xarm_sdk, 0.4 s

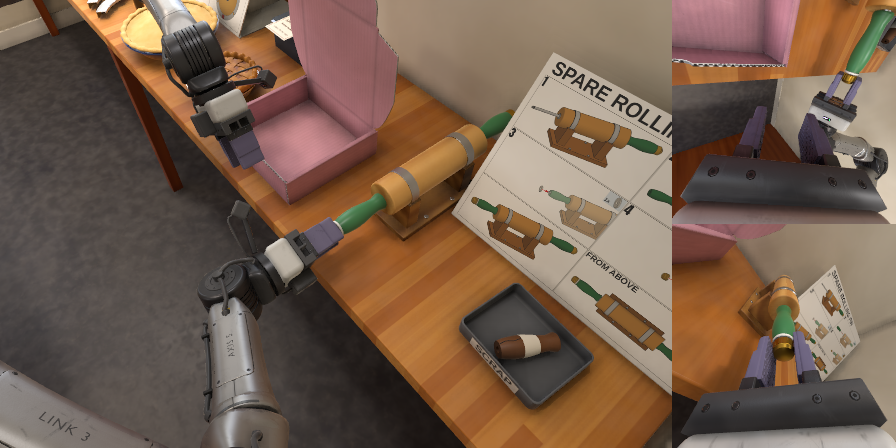R 509 -150 85, 97 26 0, 10 -38 92, 25. L 436 23 125, 15 -56 -82, 22 -79 58, 42. Base. Camera 360 -553 683, 22 56 -80, 92 -40 -2
right.set_servo_cartesian([508.7, -149.7, 85.0, 90.0, -22.9, 105.0])
right.set_gripper_position(223)
left.set_servo_cartesian([436.5, 22.7, 124.7, 144.8, 0.2, 15.2])
left.set_gripper_position(377)
base.move(0.0, 0.0, 0.0)

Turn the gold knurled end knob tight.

right.set_servo_cartesian([508.8, -149.7, 85.1, 89.9, -39.7, 105.1])
right.set_gripper_position(4)
